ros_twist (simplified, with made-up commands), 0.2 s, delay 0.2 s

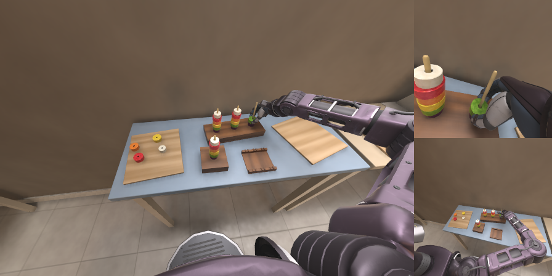R 548 -320 933, 13 36 -93, 95 -33 0, 29, tips 13 18 105, 20 59 105, 5 59 105, -9 35 50, -18 34 45. Base. Camera 127 -19 1352, 64 -13 -76, -20 -98 0

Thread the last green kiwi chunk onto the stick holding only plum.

twist: {linear: {x: -0.003, y: 0.002, z: -0.003}, angular: {x: 0.00, y: 0.00, z: 0.00}}
gripper: {position: 0.014}
thumb: {thumb_x: 0.000, thumb_y: 0.000, thumb_z: 0.000}
index: {index_x: 0.000, index_y: 0.000, index_z: 0.000}
middle: {middle_x: 0.000, middle_y: 0.000, middle_z: 0.000}
ring: {ring_x: 0.000, ring_y: 0.000, ring_z: 0.000}
little: {little_x: 0.000, little_y: 0.000, little_z: 0.000}
cmd_vel: {linear: {x: 0.000, y: 0.000}, angular: {z: 0.00}}
